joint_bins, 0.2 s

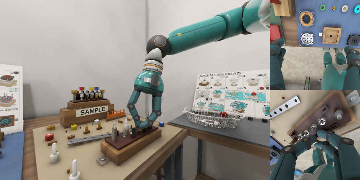R joints 61 116 -39 138 -66 57 -12, 345 -279 61, 5 29 -96, -57 -78 -27, 0, tips 0 -5 145, 12 13 146, -12 3 144. L joints 142 90 -84 108 -60 106 -39, 423 285 272, 0 0 -100, 0 -100 0, 126, tips 0 75 145, 12 -74 147, -12 -74 147. Torso joints 389. Base. Head -46 1. Camera 159 -65 159, 70 -72 -2, -72 -70 0

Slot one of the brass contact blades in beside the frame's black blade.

129 122 132 129 121 137 138 0 128 128 128 128 128 128 128 128 128 128 128 128 128 128 128 128 255 128 128 128 128 128 128 128 128 128 128 128 128 128 128 128
